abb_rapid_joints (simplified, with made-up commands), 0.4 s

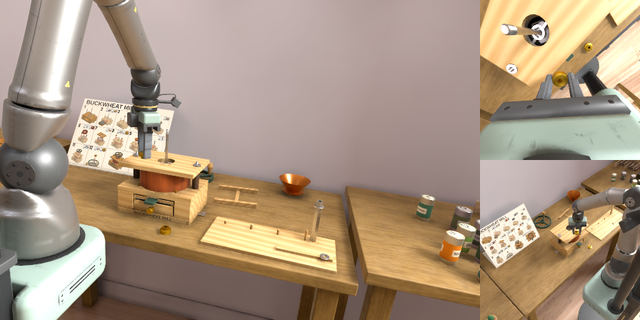R joints 70 9 67 129 -12 49 -132, 391 -48 205, 0 -1 -100, -70 -72 1, 30. Torso joints 517. Base. Camera -475 -470 499, 94 16 -30, 20 -98 10
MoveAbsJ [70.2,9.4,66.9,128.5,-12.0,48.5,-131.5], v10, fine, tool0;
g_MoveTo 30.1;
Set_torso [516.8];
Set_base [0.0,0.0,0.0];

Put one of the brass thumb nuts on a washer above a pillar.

MoveAbsJ [54.2,21.5,65.7,115.4,-23.5,57.7,-132.2], v300, fine, tool0;
g_MoveTo 1.1;
